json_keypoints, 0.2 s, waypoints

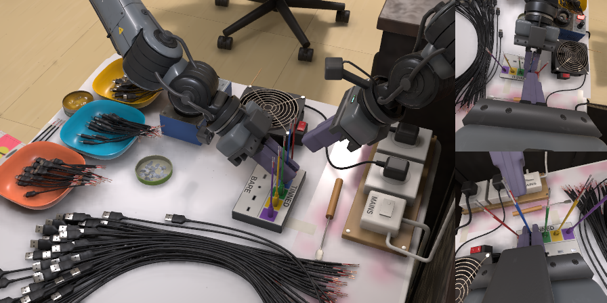R 407 70 50, 16 77 -62, 98 -20 0, 8. L 412 107 129, -13 -63 -77, -98 20 0, 0. Base. Camera 1107 116 780, -70 -15 -70, -19 98 -2
{"right": {"points": [387.6, -22.5, 123.8, 393.0, 72.6, 49.6, 420.0, 67.1, 49.6]}, "left": {"points": [427.4, 183.0, 221.1, 402.1, 109.5, 129.2, 421.7, 105.4, 129.2]}, "base": [0.0, 0.0, 0.000]}

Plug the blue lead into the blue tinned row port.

{"right": {"points": [387.1, -22.7, 118.6, 396.2, 71.7, 44.5, 415.8, 67.7, 44.5]}, "left": {"points": [427.4, 182.9, 220.9, 402.0, 109.4, 129.0, 421.7, 105.3, 129.0]}, "base": [-0.1, 0.0, 0.000]}
